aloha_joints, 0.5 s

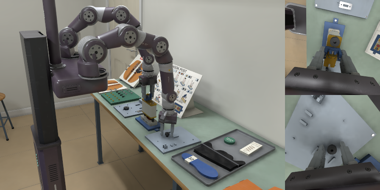R joints 3 72 25 73 2 10 -54, 444 -207 31, -1 1 -100, -76 64 1, 42. L joints -25 46 30 79 0 25 -64, 444 7 179, 0 0 -100, 100 0 0, 43. Torso joints 916. Base. Camera -273 -1250 742, 44 82 -36, 88 -47 1
[-0.445, 0.802, 0.524, 1.381, -0.007, 0.432, -1.120, 0.46, 0.049, 1.249, 0.442, 1.280, 0.030, 0.178, -0.948, 0.45, 0.916, 0.000, 0.000, 0.000]

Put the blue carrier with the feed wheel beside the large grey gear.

[-0.444, 0.647, 0.491, 1.464, -0.004, 0.540, -1.122, 0.35, 0.049, 1.250, 0.442, 1.279, 0.030, 0.178, -0.949, 0.45, 0.916, 0.000, 0.000, 0.000]
